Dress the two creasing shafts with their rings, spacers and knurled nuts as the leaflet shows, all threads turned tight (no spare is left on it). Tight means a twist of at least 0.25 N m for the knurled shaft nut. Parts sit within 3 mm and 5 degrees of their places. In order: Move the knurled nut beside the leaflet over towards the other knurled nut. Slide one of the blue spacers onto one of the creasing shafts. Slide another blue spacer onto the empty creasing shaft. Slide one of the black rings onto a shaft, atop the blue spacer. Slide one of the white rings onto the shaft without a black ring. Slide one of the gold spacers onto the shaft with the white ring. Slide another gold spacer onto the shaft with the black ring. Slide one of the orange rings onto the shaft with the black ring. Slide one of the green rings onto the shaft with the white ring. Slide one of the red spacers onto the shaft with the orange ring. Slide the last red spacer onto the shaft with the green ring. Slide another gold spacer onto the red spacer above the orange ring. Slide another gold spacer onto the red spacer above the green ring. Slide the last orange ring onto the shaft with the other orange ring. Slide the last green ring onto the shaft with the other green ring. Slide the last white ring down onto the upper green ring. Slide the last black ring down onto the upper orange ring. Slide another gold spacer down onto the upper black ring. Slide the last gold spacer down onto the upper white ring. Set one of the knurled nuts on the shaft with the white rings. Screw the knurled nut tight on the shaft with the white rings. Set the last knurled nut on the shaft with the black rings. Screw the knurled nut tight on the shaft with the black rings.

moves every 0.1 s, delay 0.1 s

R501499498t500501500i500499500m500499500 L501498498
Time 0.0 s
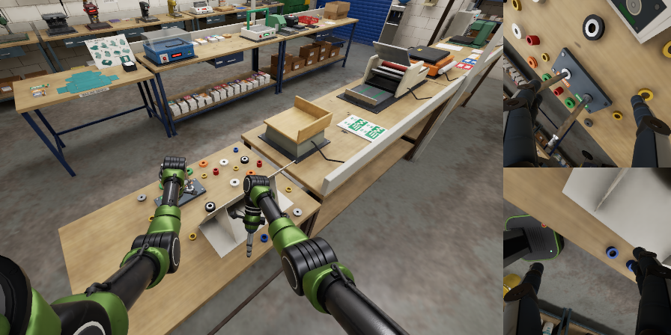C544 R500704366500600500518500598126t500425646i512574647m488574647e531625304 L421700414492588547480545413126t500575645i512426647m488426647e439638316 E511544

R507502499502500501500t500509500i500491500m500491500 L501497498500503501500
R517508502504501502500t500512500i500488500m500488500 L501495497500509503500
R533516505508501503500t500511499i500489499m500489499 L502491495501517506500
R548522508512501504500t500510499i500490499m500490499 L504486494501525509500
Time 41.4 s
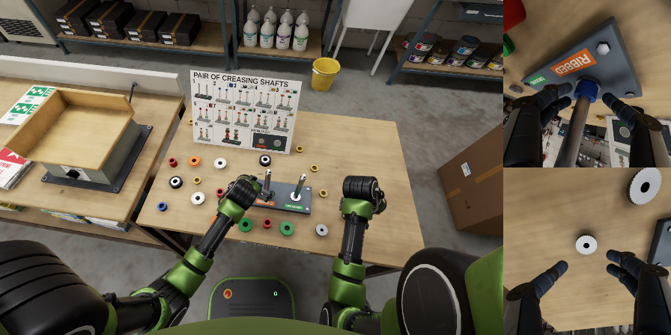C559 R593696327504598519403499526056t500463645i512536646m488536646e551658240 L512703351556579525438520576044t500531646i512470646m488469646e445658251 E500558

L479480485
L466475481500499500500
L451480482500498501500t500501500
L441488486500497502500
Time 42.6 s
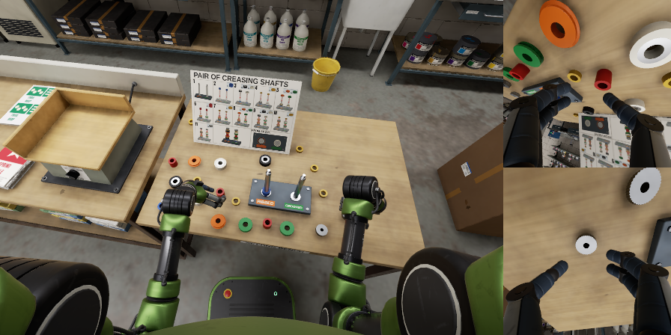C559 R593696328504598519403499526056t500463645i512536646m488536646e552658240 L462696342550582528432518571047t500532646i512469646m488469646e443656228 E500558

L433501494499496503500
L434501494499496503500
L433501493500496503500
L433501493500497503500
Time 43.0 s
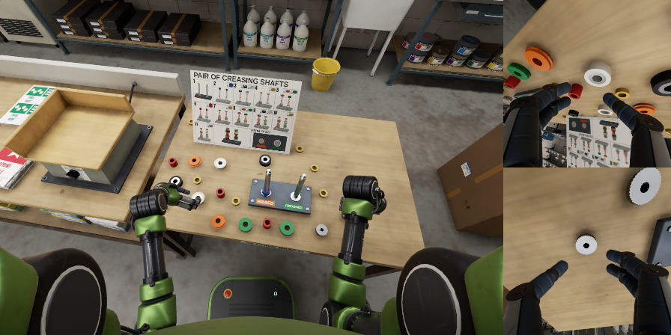C559 R593696328504598519403499526056t500463645i512536646m488536646e552658240 L439696340547583529429517568047t500532646i512469646m488469646e449656229 E500558

L435501493499497503500
L440500494499497503500
L452500495499497502500
L466500496
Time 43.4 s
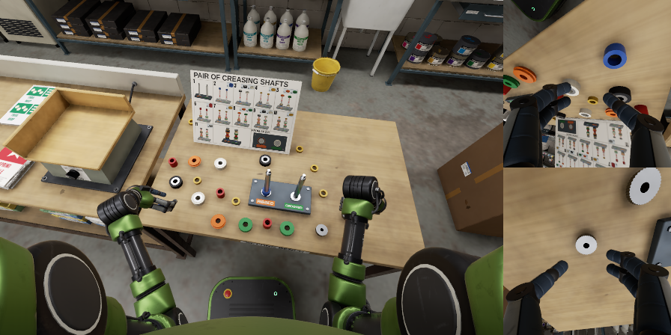C559 R593696328504598519403499526056t500463645i512536646m488536646e552658240 L417696338544585530426515565047t500532646i512469646m488469646e451657237 E500558

L482500498
hold
hold
L500499499
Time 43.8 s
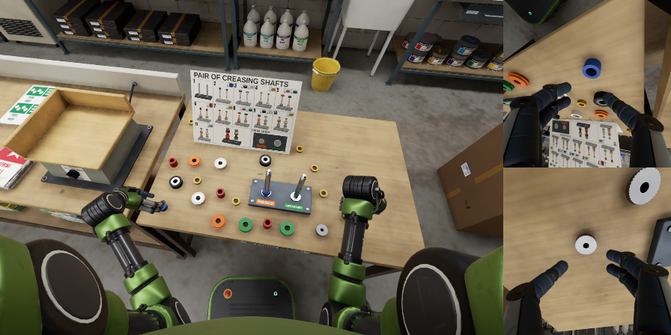C559 R593696327504598519403499526056t500463645i512536646m488536646e552658240 L408697337543585531425515564047t500532646i512469646m488469646e450658240 E500558

hold
L500500499
L500506499
L501515498501499501500t500496500i500504500m500504500
L501526498t500496499i500502500m500502500
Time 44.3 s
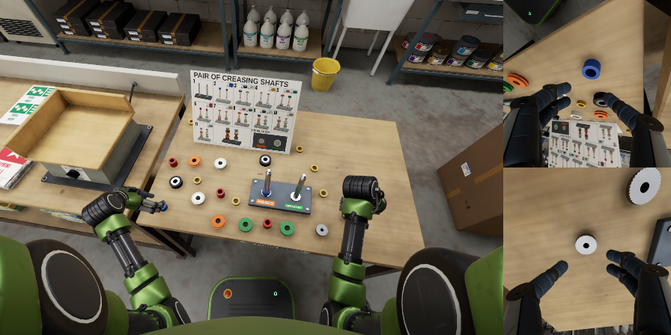C559 R593696328504598519403499526056t500463645i512536646m488536646e552658240 L408698337542585531425514564046t500532646i512469646m488469646e450658240 E500558

L501532498t500489498i500507499m500507499
L500529499t500497500i500502500m500502500
L500522499t500493498i500506499m500506499
L500512499t500497501i500505501m500505501
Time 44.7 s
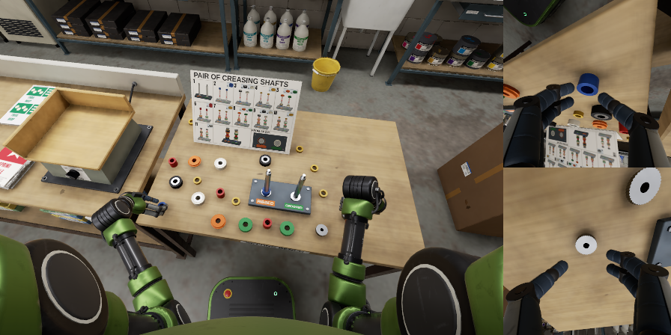C559 R593696328504598519403499526056t500463645i512536646m488536646e552658240 L408708337542585531424514564034t500525645i512473646m488473646e450657239 E500558

L500506499i500504501m500509501
Lt500498502i500504501m500503501
Lt500501500i500499500m500504500
Lt500493497i500507498m500505498
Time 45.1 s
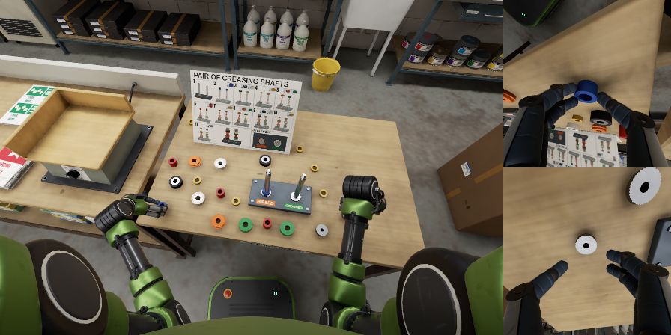C559 R593696328504598519403499526056t500463645i512536646m488536646e552658240 L408710337541585532424513564026t500522646i512477647m488480647e450657239 E500558

Lt500485494i500513496m500510496
Lt500480492i500517494m500513495
Li500518494
Lt500482492i500519493m500511496
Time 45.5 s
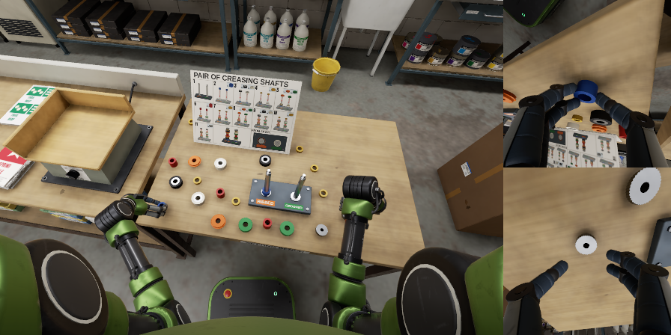C559 R593696328504598519403499526056t500463645i512536646m488536646e552658240 L408710337541585532424513564021t500519644i512477647m488483645e450657239 E500558

L500499499t500482493
L500493499m500512496
L502485499t500483493i500520493
L512473498t500488496i500516495m500507498
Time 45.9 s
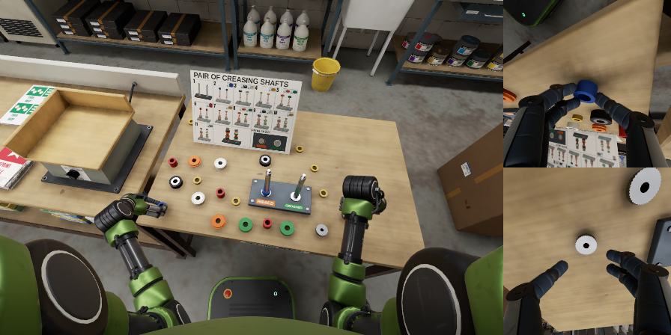C559 R593696328504598519403499526056t500463645i512536646m488536646e552658240 L408709337541585532424513563021t500518644i512477647m488483646e451657239 E500558

L525465498t500489497i500515495
L541463497500501500500
L551466497m500506498
L557469497500502500500t500487495i500516494m500507497
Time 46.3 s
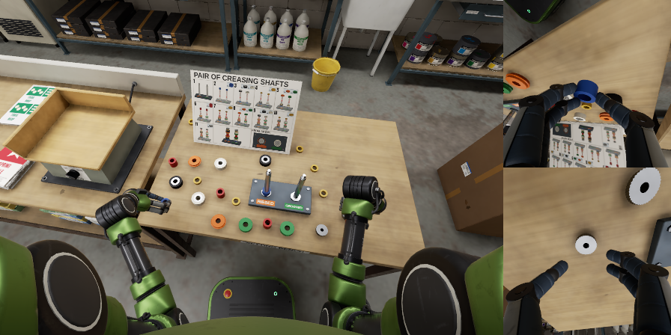C559 R593696327504598519403499526056t500463645i512536646m488536646e552658240 L417698336541586531424513564021t500519644i512477647m488483646e452657235 E500558

L559470497t500485494i500517494m500508497
L559470497t500484494i500518494m500510497
L559470497500501499500m500509497
L559471497500502499500t500485494
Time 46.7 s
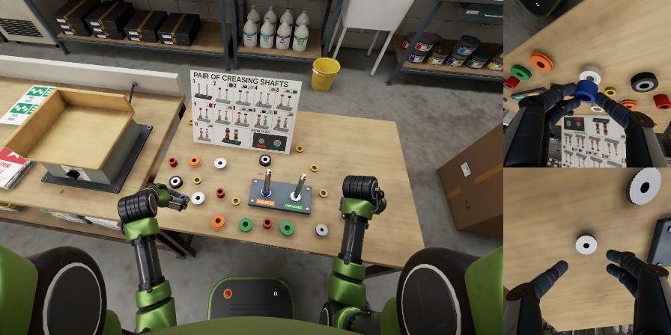C559 R593696328504598519403499526056t500463645i512536646m488536646e552658240 L437688336541586531425513565021t500518644i512477647m488483646e450655226 E500558

L559471498
L559471498
L559470498500501499500
L559470497500502499500
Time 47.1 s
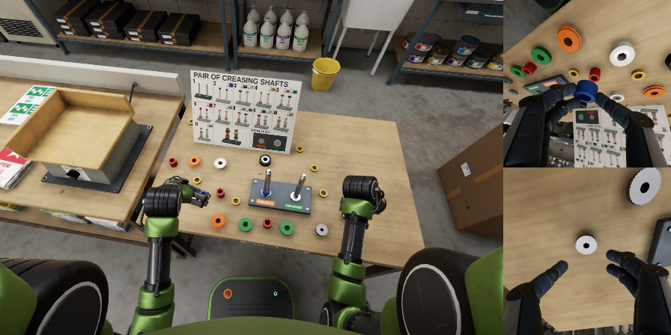C559 R593696328504598519403499526056t500463645i512536646m488536646e552658240 L458678335541586530426513566021t500518644i512477647m488483646e443655225 E500558

L559470497t500486495
L560471497
L560472498
L561474500500502499500
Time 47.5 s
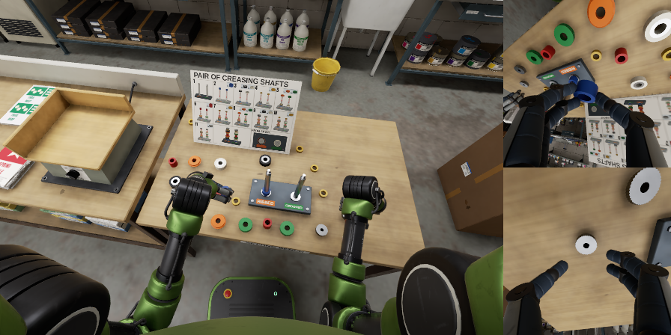C559 R593696328504598519403499526056t500463645i512536646m488536646e552658240 L478668334542586530426513567021t500518644i512477647m488484646e438657233 E500558

L561476502
L562479505
L563481507499502500500t500489497i500516495m500506498
L563485509t500492498i500514496m500504499
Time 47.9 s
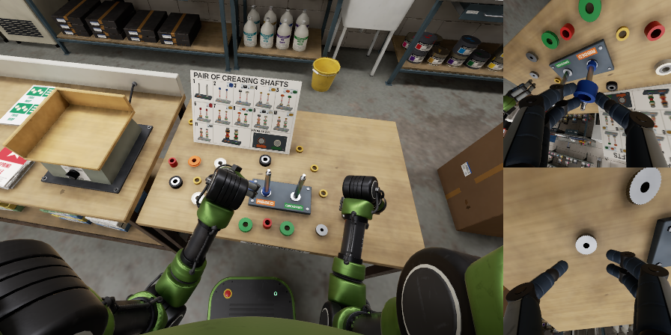C559 R593696328504598519403499526056t500463645i512536646m488536646e552658240 L499660336542586530427513568021t500518644i512477647m488483646e443658248 E500558

L564488511
L563491513500502499500t500491497i500513496m500503499
L563494515
L560496517
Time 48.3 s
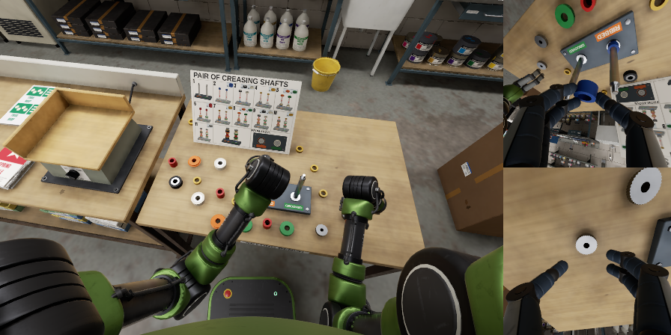C559 R593696327504598519403499526056t500463645i512536646m488536646e551658240 L521657340543586528429513569022t500519645i512477647m488484646e457656262 E500558

L555498517t500489496i500514495m500504498
L543499513t500488496i500515495m500505498
L529499509500501500500t500487495i500516494m500506498
L515499504
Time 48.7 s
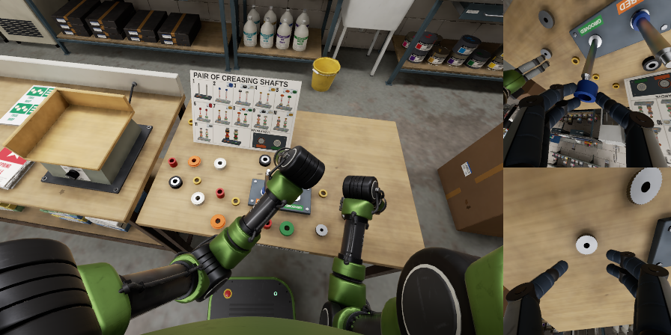C559 R593696327504598519403499526056t500463645i512536646m488536646e551658239 L539656345543586528429513569021t500519645i512477647m488484646e470651270 E500558

Lt500492497i500512496m500502499
Li500513496m500503499
L499500499501500499500
Lt500491497
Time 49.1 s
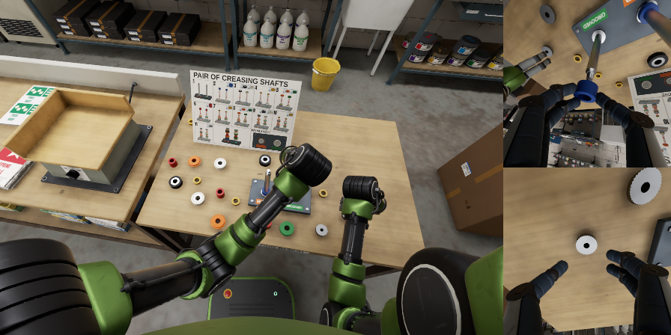C559 R593696327504598519403499526056t500463645i512536646m488536646e551658239 L542656346543586527430513570022t500519644i512477647m488483646e473650272 E500558

Lt500490497
Li500514495
L498502499500500498500
L498505499500500496500
L497509499501500494500
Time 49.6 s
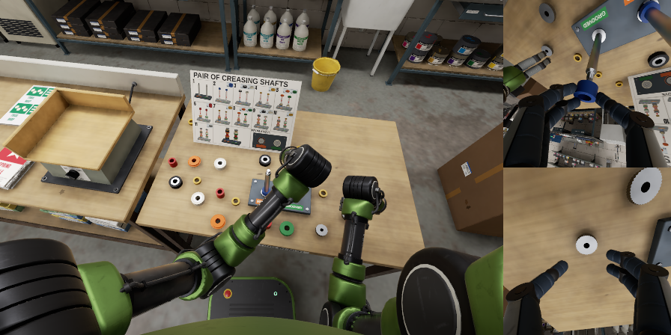C559 R593696327504598519403499526056t500463645i512536646m488536646e551658239 L542656346544585528430513570021t500519644i512477647m488483646e472650272 E500558

L497511498501500493500
L497513498501500494500
L497514498501500495500
L498516498
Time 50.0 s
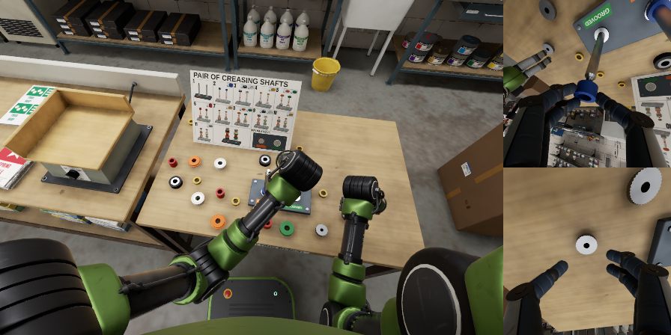C559 R593696327504598519403499526056t500463645i512536646m488536646e551658239 L542660346550582529431518570021t500519645i512477647m488484646e468652269 E500558

L499518499
L499526499
L499536499
L499548499
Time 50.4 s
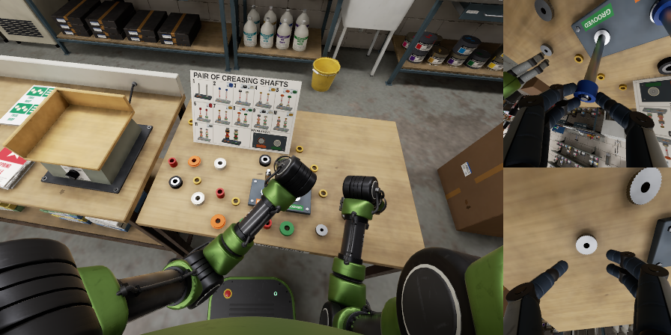C559 R593696327504598519403499526056t500463645i512536646m488536646e551658240 L542667346552580529431519570021t500519645i512477647m488484646e465654267 E500558

L499555499
L498560499t500489496i500515495m500506498
L498561499t500490497i500514496m500505499
L499554499t500489496i500515495m500506498
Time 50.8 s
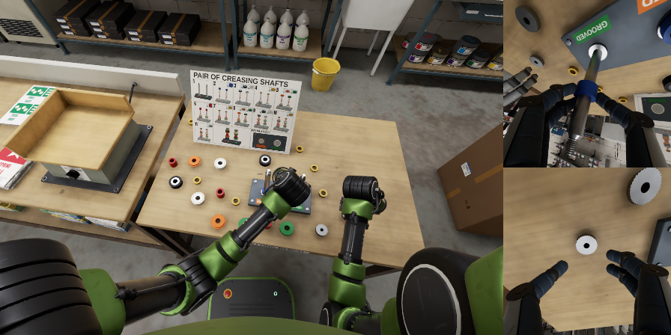C559 R593696327504598519403499526056t500463645i512536646m488536646e551658240 L542684346552580529431519570022t500519645i512477646m488483646e461655263 E500558

L499545499t500487495i500516494m500507497
L499531499t500485494i500518494m500509497
L499520499t500491497i500512496m500505499
L499510499t500497499i500504499m500502500
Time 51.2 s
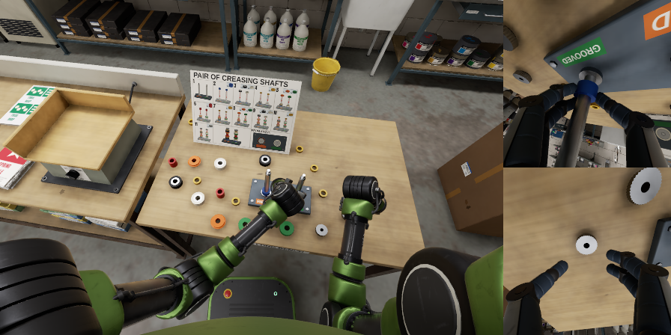C559 R593696327504598519403499526056t500463645i512536646m488536646e551658240 L542701346552580529431519570021t500519644i512477646m488483646e459656262 E500558

Lt500501500i500499500m500499500
Lt500502500i500498500m500498500
Lt500503500i500497500m500497500
Lt500504500i500496500m500496500
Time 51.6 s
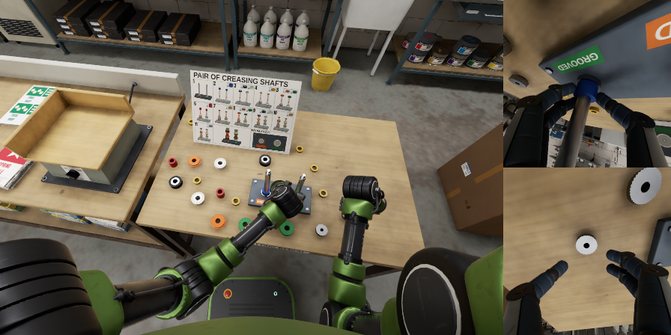C559 R593696327504598519403499526056t500463645i512536646m488536646e551658240 L542703346552580529431519570026t500521644i512475647m488481646e459656262 E500558

L499499499t500509501i500493500m500489500
Li500496500m500487500
Li500499500m500493500
Lt500503500
